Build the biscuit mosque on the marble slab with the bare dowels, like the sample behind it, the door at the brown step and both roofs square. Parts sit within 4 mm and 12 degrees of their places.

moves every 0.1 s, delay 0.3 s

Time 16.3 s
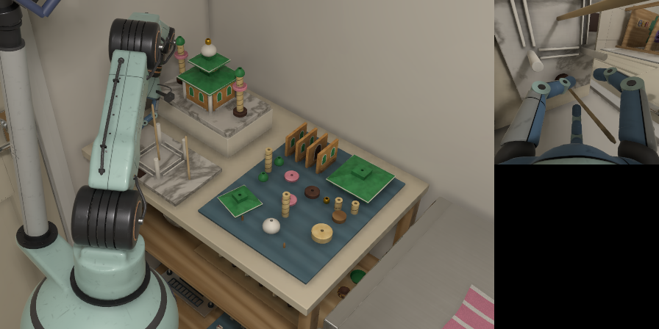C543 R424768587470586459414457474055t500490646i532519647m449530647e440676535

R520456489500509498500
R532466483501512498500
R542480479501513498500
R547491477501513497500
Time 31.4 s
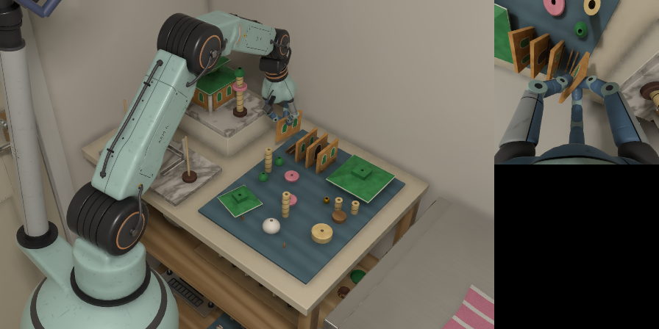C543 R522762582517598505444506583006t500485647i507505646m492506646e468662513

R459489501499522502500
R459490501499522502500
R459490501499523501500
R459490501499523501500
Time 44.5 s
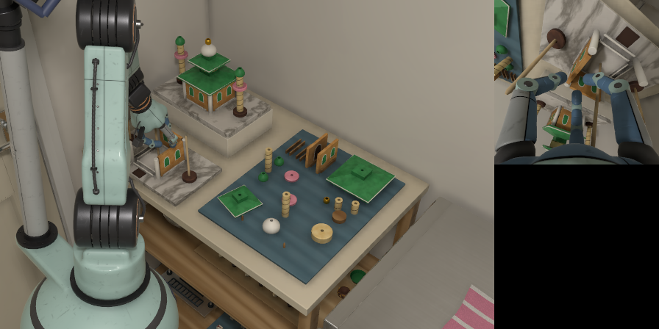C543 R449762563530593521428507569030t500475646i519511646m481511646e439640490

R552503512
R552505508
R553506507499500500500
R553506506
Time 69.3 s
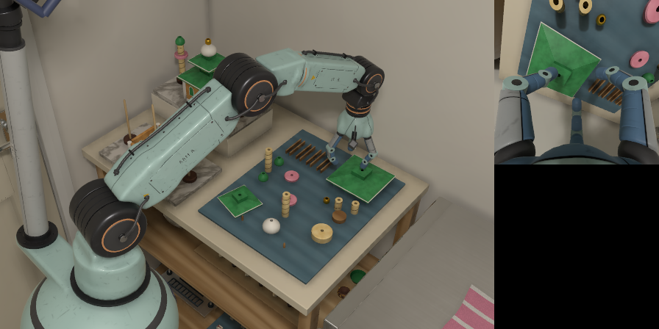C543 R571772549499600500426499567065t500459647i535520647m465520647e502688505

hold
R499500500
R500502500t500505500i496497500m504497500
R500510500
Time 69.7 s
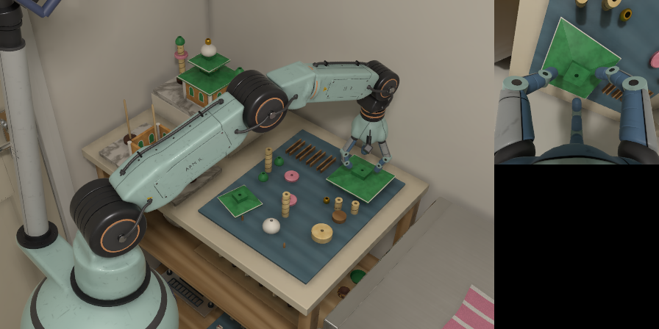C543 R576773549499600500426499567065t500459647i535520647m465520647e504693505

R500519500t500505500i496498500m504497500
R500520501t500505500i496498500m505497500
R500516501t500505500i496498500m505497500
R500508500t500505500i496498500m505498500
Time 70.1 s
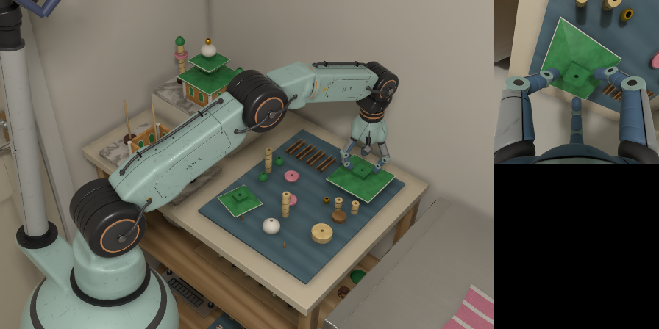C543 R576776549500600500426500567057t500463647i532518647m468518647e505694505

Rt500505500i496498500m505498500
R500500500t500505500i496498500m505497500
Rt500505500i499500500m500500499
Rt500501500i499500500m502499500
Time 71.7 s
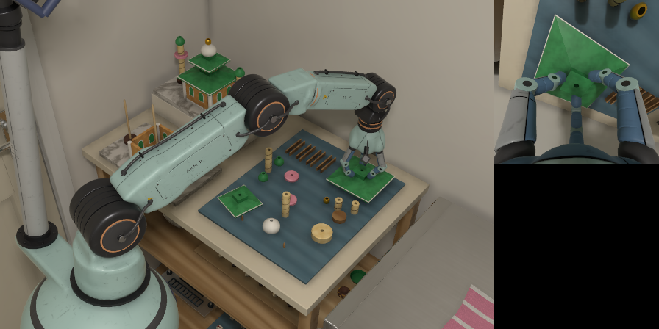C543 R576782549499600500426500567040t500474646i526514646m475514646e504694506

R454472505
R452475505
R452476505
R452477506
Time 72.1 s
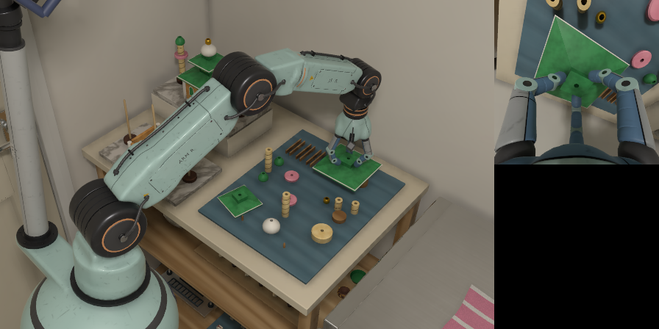C543 R561769551500600500426500567040t500474646i526514646m475514646e493674504

R452477507
R452478506
R451479506
R450480507i490496497m510496497
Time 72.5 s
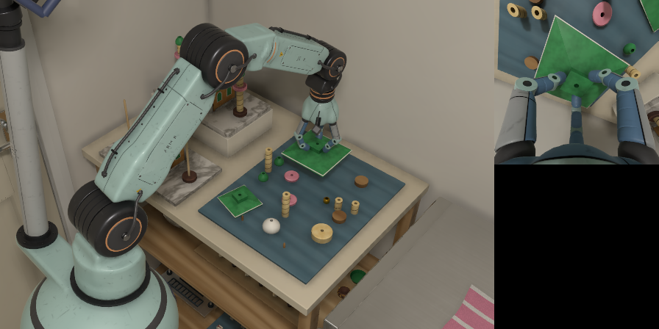C543 R540759553500600500426500567040t500474646i526514646m475514646e479660501

R451481507500499501500
R451481508
R451481508
R451482508
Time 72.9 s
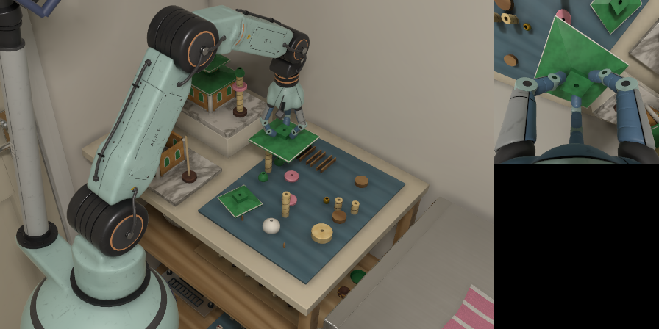C543 R518751556500600500426500567040t500474646i526514646m475514646e466650497

R450483508
R451484508
R450484508
R450484508
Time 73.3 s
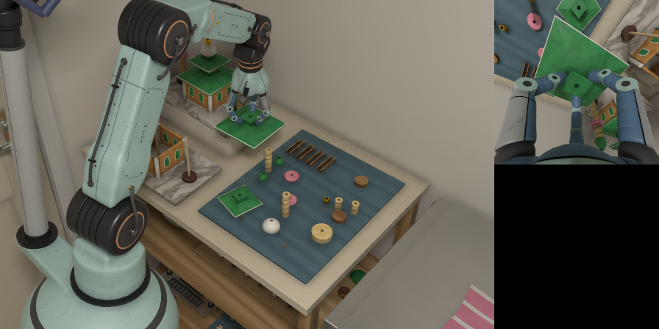C543 R497743560500600500425500567040t500474646i526515646m475514647e455644492

R450485509
R449487510
R449488510
R450489510
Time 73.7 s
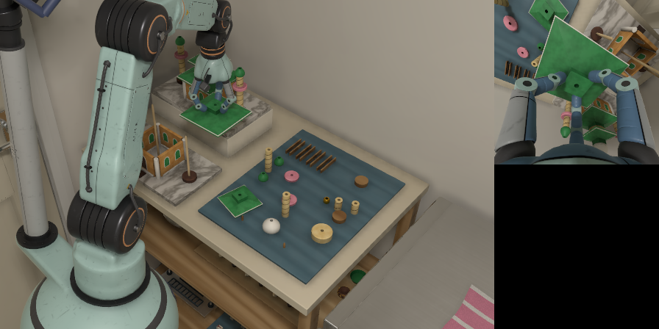C543 R475736563500600500426500567040t500474646i526515646m475514647e447640488

R452492509
R456495509
R465501508
R475505506
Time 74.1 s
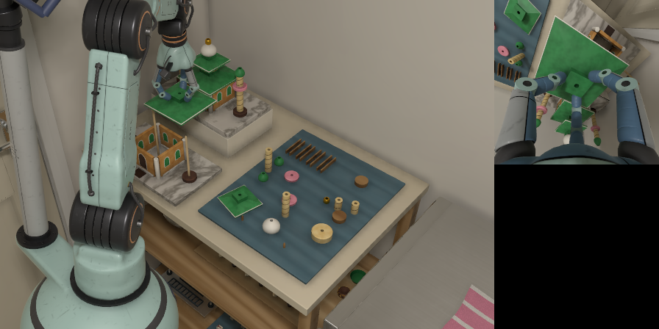C543 R453731568500600500425500567040t500474646i525515646m475514647e442639488

R488504503
R497501501
hold
hold
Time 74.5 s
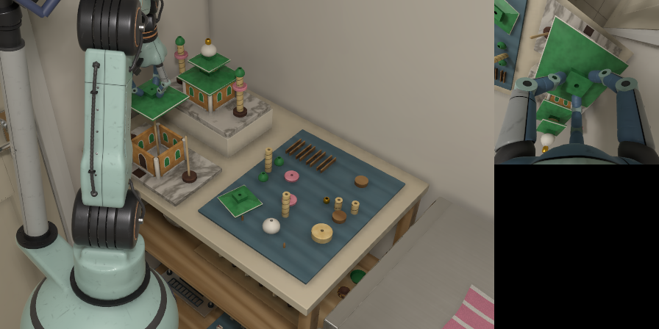C543 R439732571500600500425500567040t500474646i525515646m475514647e440640490

R501505499
R502511498501501500500
R502512499
R501512500
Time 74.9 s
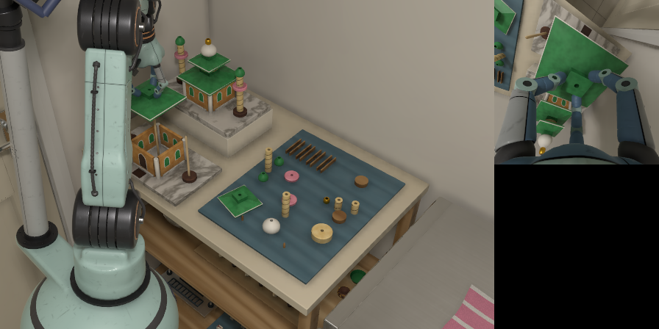C543 R439733571500600500425500567040t500474646i525515646m475514647e440640490

R500523500
R500536500
R500542500
R500543499
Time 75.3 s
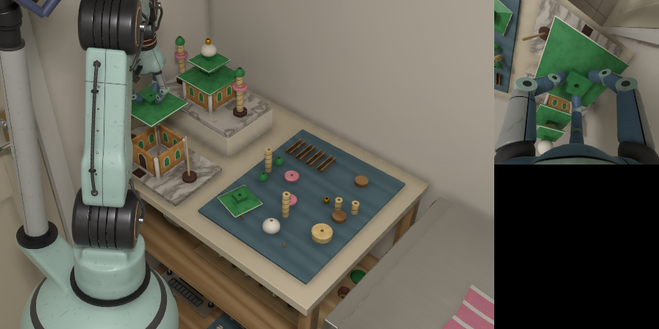C543 R440739571500600501426499567040t500474646i525515646m475514647e440641492

R500542499
R500539500
R500525500
R500510500
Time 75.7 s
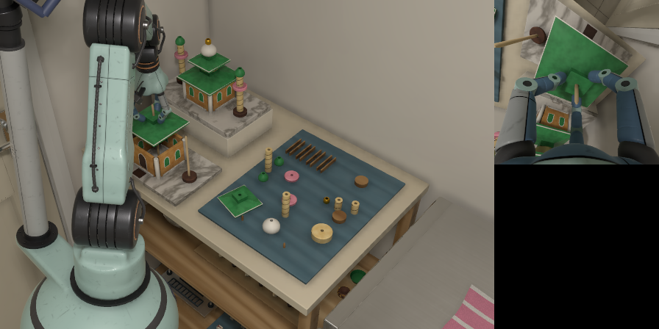C543 R440757571500600501426499567039t500474646i525514646m475514647e441645501

hold
hold
R500500500t500502499i495498498m505498498
Rt500499500i500499500m501500500
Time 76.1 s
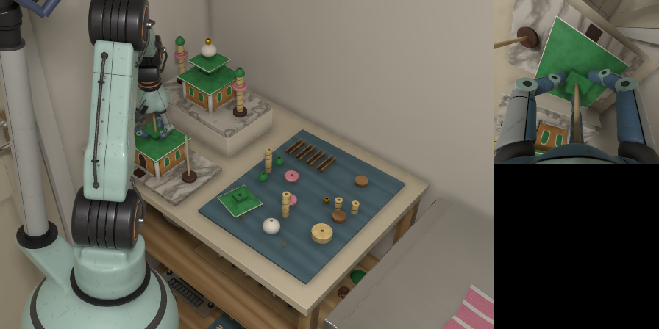C543 R440766571500600501426499567039t500474646i525514646m475514647e441647505

Rt500498500i502501500m498501500
R501498499t500496500i503502500m496502500
R506488497i503502500
R515479494
R531480490t500498500i500501500
R544486487t500498500
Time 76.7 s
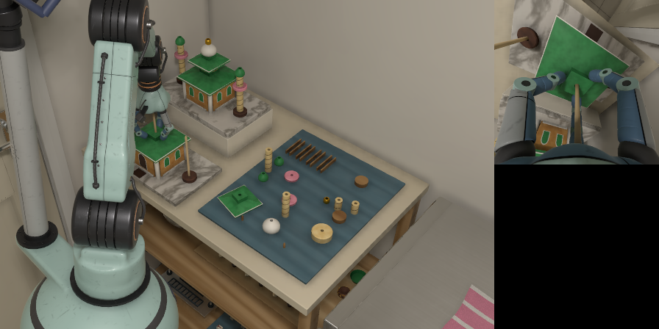C543 R440766570500600501426499567046t500471646i528515646m472516647e441646503

R551492487t500498501
R553497488
R553500490499499499500t500499500
R553502491t500499500i501500500
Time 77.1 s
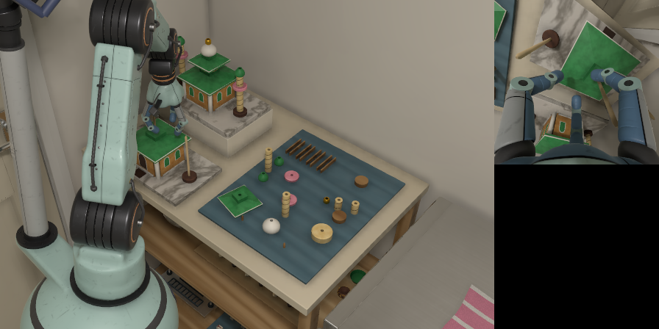C543 R455758566499600501426499567049t500468646i529517646m471517647e446644496

R553504493
R553506496
R553508498
R553510499
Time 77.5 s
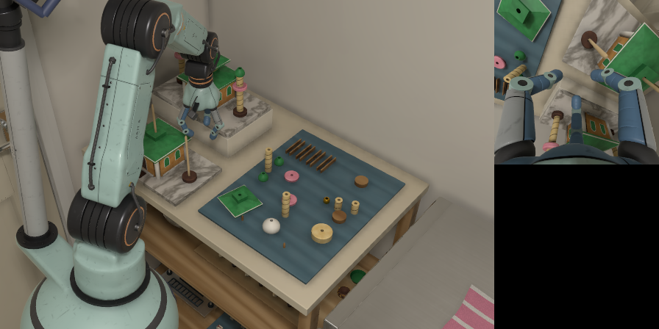C543 R478758561499600500425499567050t500467646i529517646m471517647e454645496

R550511501
R544513503
R534514504
R523514503
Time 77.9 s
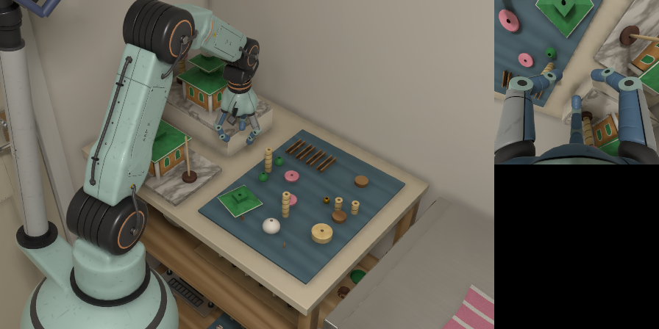C543 R501762560499600500425499567051t500467647i529517646m471517647e464651501

R511509502
hold
hold
hold
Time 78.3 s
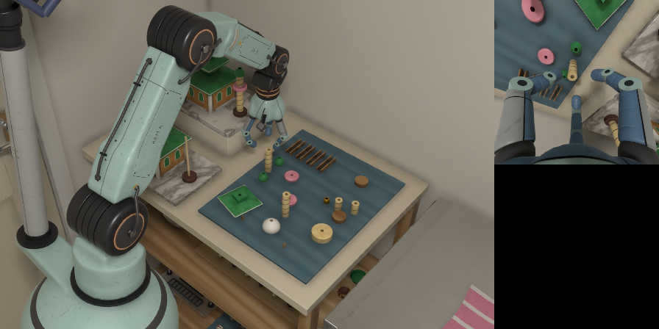C543 R514767561499600500425499567051t500467647i529517646m471517647e470657505

R500513500t500505500i496498500m505498500
R500525500499500500500
R500527500t500505500i496498500m505498500
R500520501t500505500i496498500m505497500
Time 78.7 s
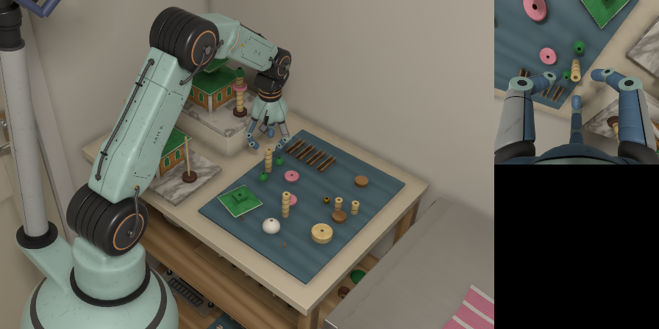C543 R515768561500600500425500567051t500467647i529517646m471516647e471658506

R500510500t500505500i496498500m504497500
Rt500505500i496498500m504497500
Rt500505500i496498500m505497500
R500500500t500505500i496498500m505497500
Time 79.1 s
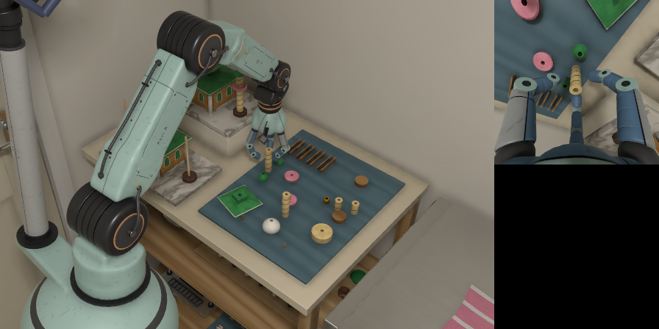C543 R515778561500600499425500567038t500474647i524514646m477514647e473662509

Rt500505500i496498500m505497500
Rt500505500i496497500m505497500
Rt500505500i496497500m505497500
Rt500505500i496497500m505497500
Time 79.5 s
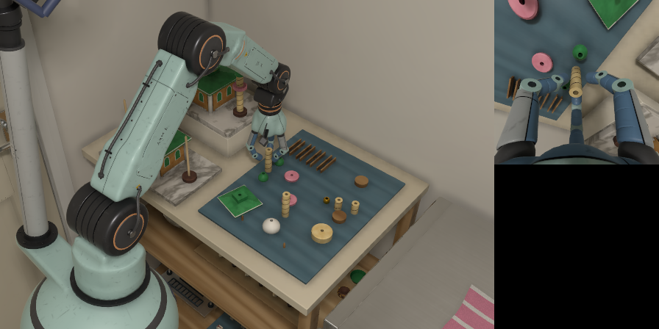C543 R515778561500600499425500567026t500480647i520512646m482510647e473662509

Rt500500499i496498500m501499499
Rt500499500i496498500
Rt500504498i497498498m505497497
Rm506497498
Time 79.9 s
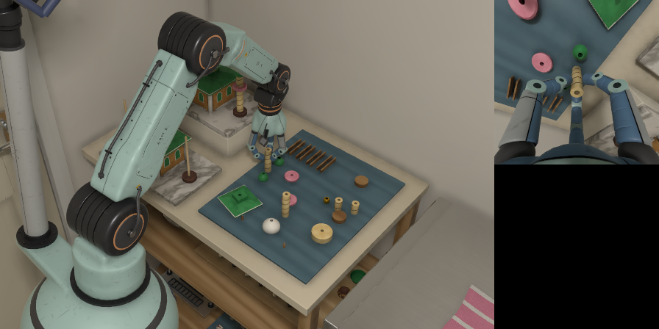C543 R515778561500600499425500567017t500485647i516509647m487508648e473661509

hold
hold
Ri497498499
Rm504497498
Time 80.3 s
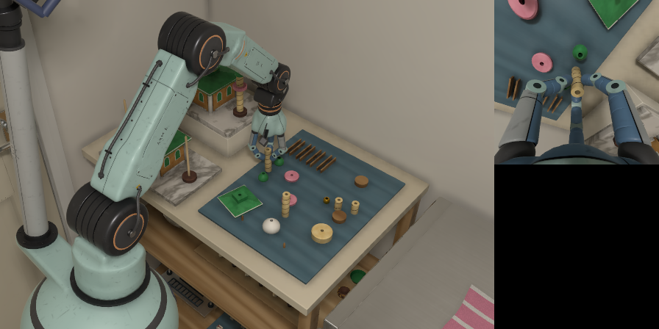C543 R515778561500600499425500567015t500485646i515508646m487508647e473661509

hold
hold
R497488501
R492475502
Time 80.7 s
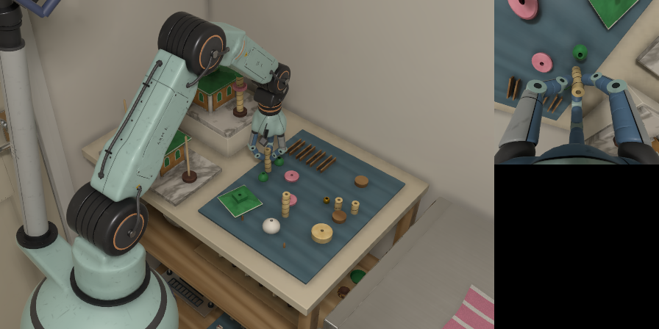C543 R515778561500600499425500567015t500485646i515508646m488508647e473661509

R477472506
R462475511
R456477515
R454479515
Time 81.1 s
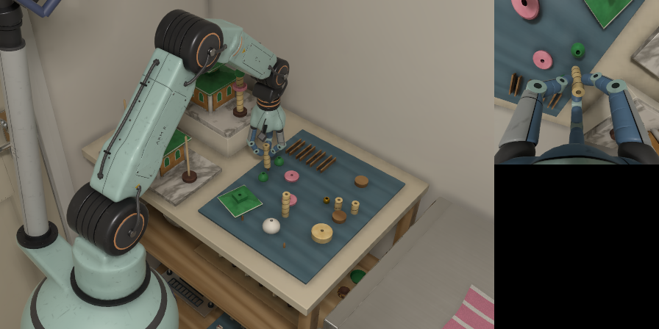C543 R512772562500600500426500567015t500485646i515508646m488508647e469657506

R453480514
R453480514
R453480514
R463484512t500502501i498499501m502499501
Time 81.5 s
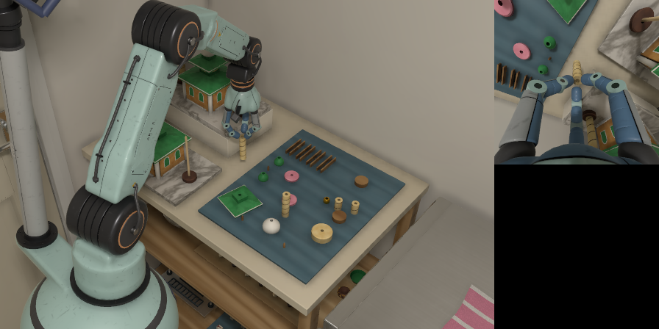C543 R493762568500600499425501567009t500488645i513507646m490505645e459651504

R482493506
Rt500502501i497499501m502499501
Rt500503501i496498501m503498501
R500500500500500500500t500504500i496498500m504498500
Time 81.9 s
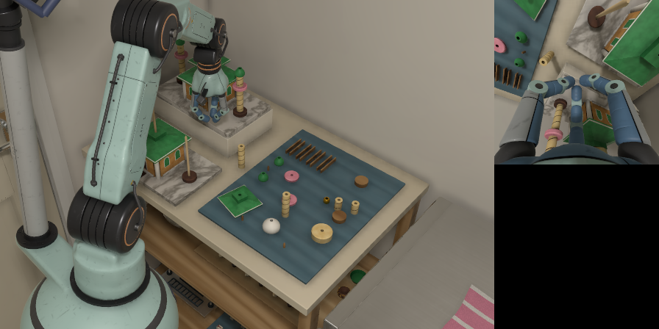C543 R475755574501600499425501567006t500489646i512506646m492505646e452648503

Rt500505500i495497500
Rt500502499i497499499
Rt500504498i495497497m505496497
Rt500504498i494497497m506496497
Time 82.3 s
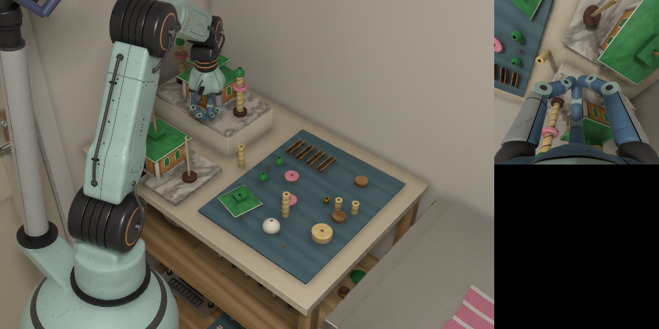C543 R475755574500600499426501567001t500492647i508505647m494504647e452649503

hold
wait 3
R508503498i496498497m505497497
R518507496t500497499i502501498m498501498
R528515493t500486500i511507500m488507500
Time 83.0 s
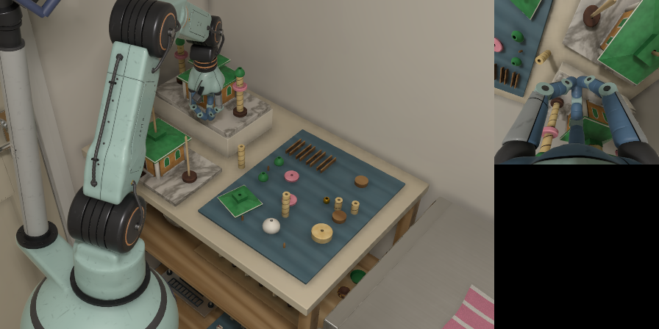C543 R475755574500600499425501567000t500492647i507504647m494504648e452649503

R533523491500501500500t500482500i515509500m483509500
R534524490500505500500t500485500i514508501m485508500
R531521491500509500500
R522517492500509500500
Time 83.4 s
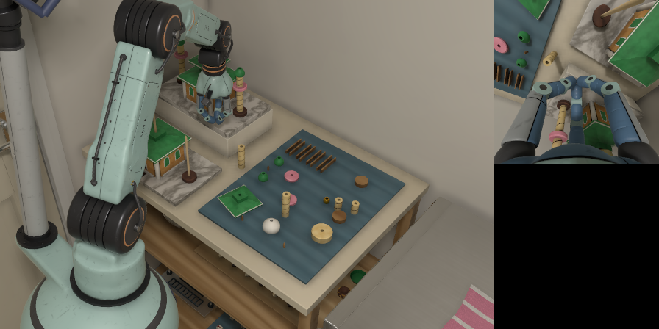C543 R484759571500600499426501567012t500485647i512507646m489507647e457651505

R514515494501507500500
R507509496
hold
hold
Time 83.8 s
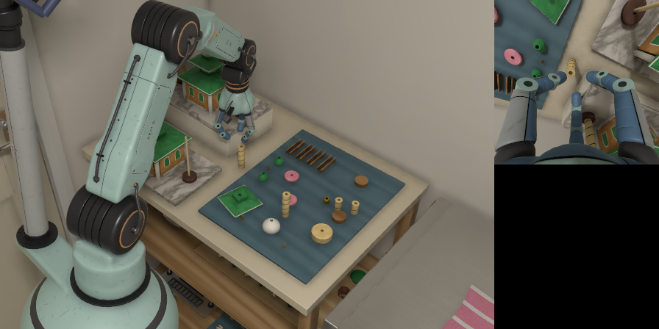C543 R496768568499600499434500575037t500474647i523513647m477513646e463655507

hold
R499513501t500505500i495497499m504498500
R499525500
R500527500t500505500i495497500m504498500
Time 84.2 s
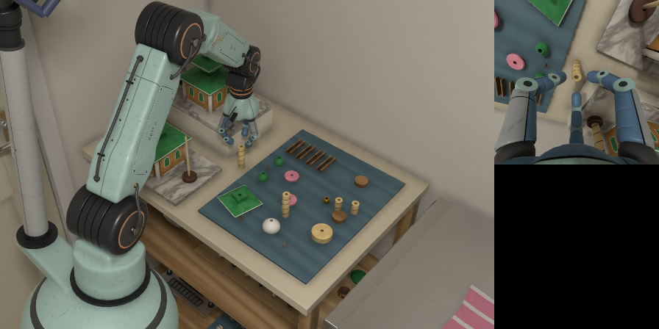C543 R497770567499600500435499576037t500473647i523513647m477513646e463655507

R500520500t500505500i496498500m504498500
R500510500t500505500i496498500m504498500
R500503500t500505500i495498500m504498500
Rt500505500i496498500m504498500
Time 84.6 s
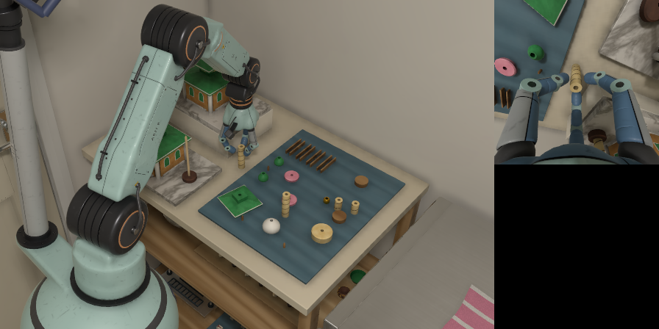C543 R497780567499600500435500576026t500480647i518510647m481511646e466659511

Rt500505500i496497500m504498500
Rt500505500i496497500m504498500
Rt500502498i497498498m503498498
Rt500502498i496498497m504497497
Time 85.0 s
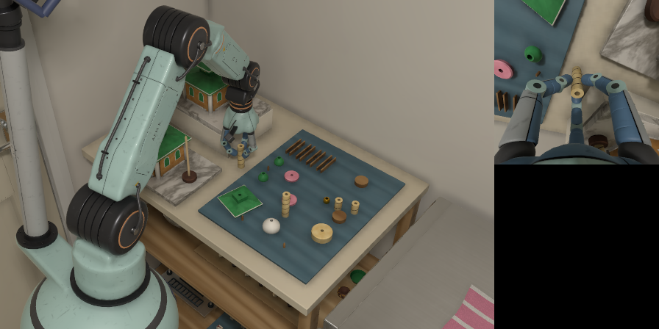C543 R497780567499600500435500576017t500485647i514508647m485509647e466659512

hold
Rm503498499
Ri497498499m503499499
hold
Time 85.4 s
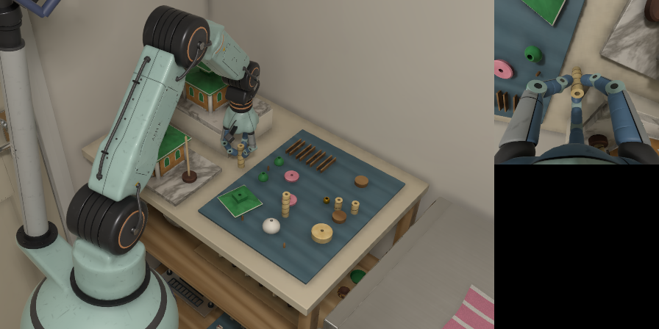C543 R497780567499600500435500576015t500485646i513508646m486508646e466659512

hold
R498486500
R494473502
R481470506
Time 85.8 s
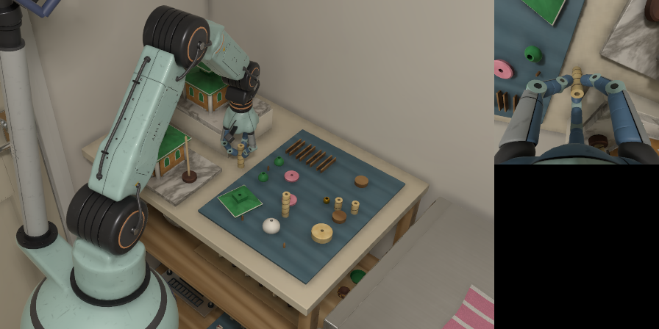C543 R497780567499600500435500576015t500485646i513508646m486508646e466659512

R467472510
R460475512499501500500
R457477513
R456479513
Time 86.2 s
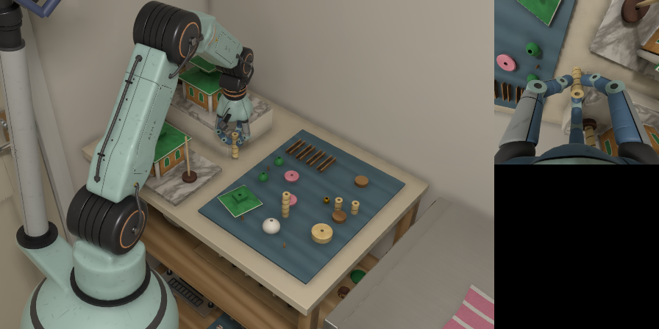C543 R489769570500600500435500576015t500485646i513508646m486508646e460654507

R456478513
R456479513500501501500
R456479513
R456479513500501500500
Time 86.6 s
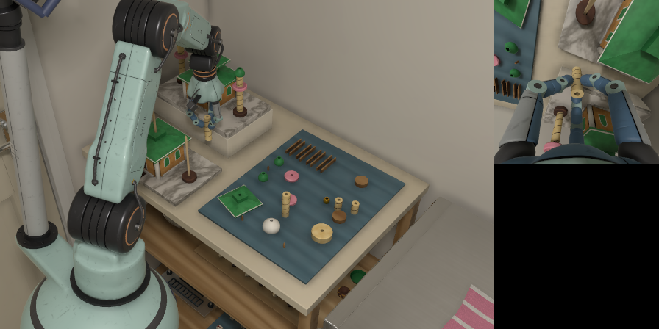C543 R470759575500600499436501576015t500485646i513508646m486508646e451650506

R457478513
R457478512500501501500
R456477512
R456478512
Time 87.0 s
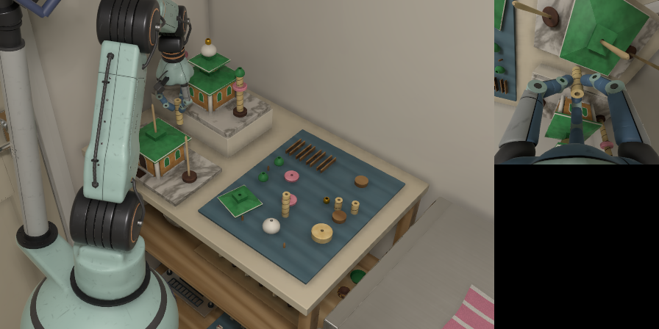C543 R451749581501600499437501577015t500485646i513508646m486508646e444648505

R457479512
R460481511500501500500
R463485510
R470493508
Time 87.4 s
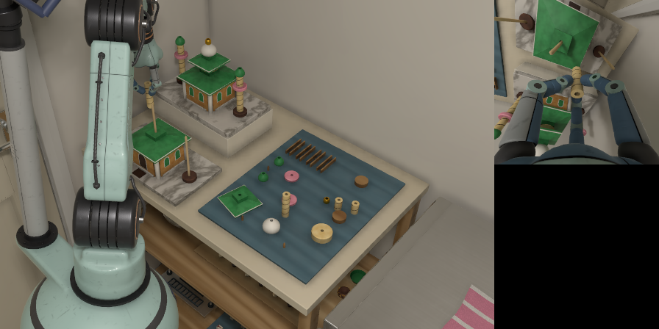C543 R432739587500600499437501578015t500485646i513508646m486508646e437648506

R479500506
R489502503
hold
R500500500500500501500
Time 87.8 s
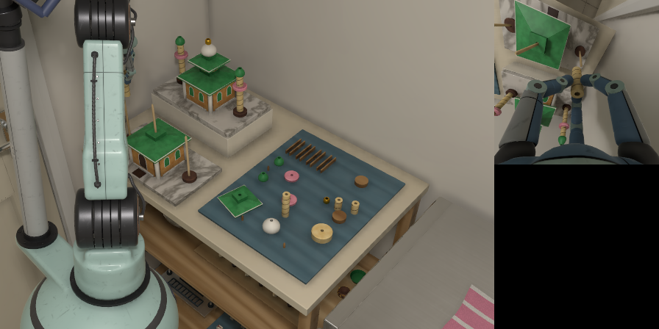C543 R419736590501600499438501578015t500485646i513508646m486508646e432649509

hold
hold
R501506499501500500500
R502511498502500501500
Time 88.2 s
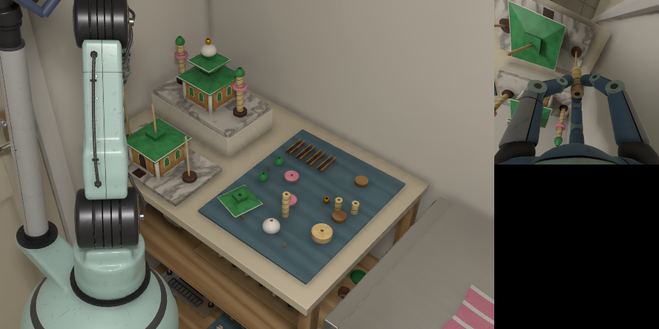C543 R418736591500600499438500578015t500485646i513508646m486508646e432650509

R502511499m503497499
R501512500
R500522500
R500532500
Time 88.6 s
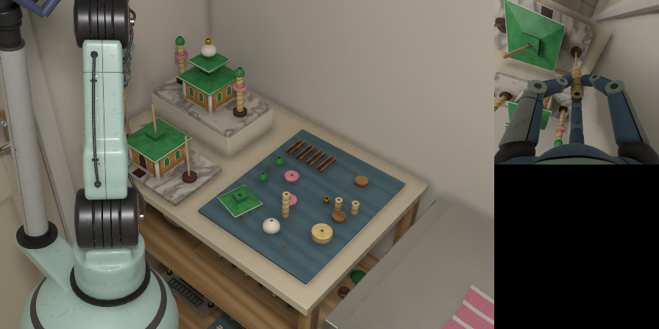C543 R418739590499600501438498579015t500485646i513508646m486508646e432649509

R500535500
R500536500
R500536500
R500535500
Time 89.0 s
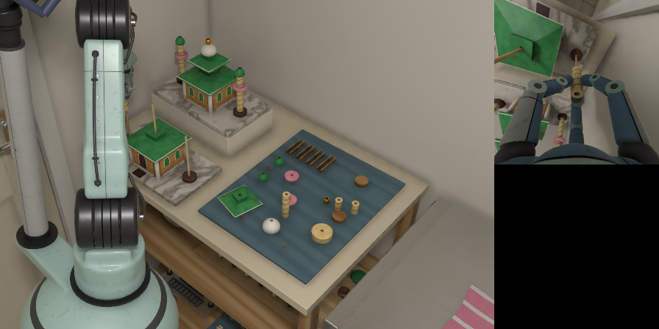C543 R418752590499600501438499578015t500485646i513508646m485507647e432652513

R500536500
R500534500
R500523500
R500510499m503499498
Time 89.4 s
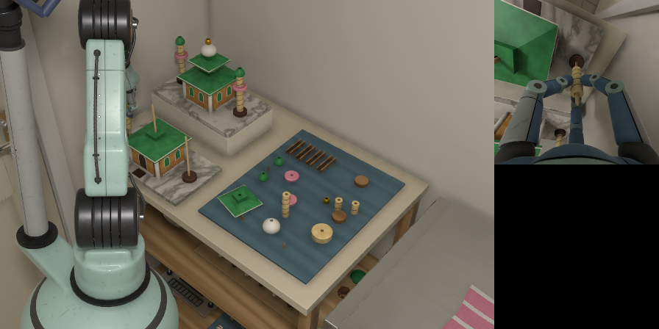C543 R418767590499600501438499578015t500485646i513508646m485507647e431657519

hold
R500500500
hold
hold
